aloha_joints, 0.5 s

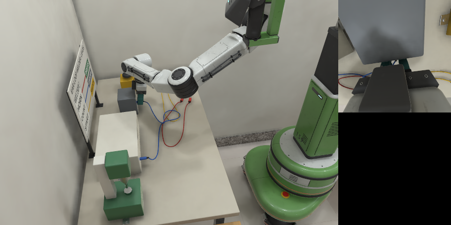R joints -26 67 93 82 -59 -79 -59, 841 -176 52, 18 0 -98, -1 -100 0, 23. Torso joints 475. Base. Camera 776 954 910, -5 -76 -65, -99 13 -7
[-0.449, 1.175, 1.626, 1.431, -1.028, -1.375, -1.027, 0.24, 0.475, 0.000, 0.000, 0.000]

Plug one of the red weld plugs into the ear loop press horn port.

[-0.467, 1.196, 1.618, 1.491, -1.045, -1.407, -1.020, 0.28, 0.475, 0.000, 0.000, 0.000]
